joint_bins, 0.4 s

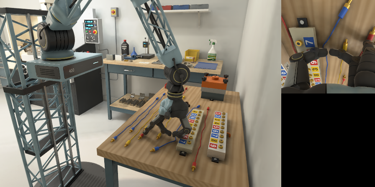R joints 24 51 23 111 -43 27 -142, 663 -60 899, 0 -1 -100, -99 14 0, 3, tips 0 -13 155, 30 112 167, 0 13 158, -30 111 167. Torso joints 649. Base. Camera 775 -762 1350, -32 88 -35, 94 34 0

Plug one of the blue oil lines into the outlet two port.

128 128 128 128 128 128 128 69 128 118 129 128 133 124 128 130 129 128 134 123 128 128 128 128
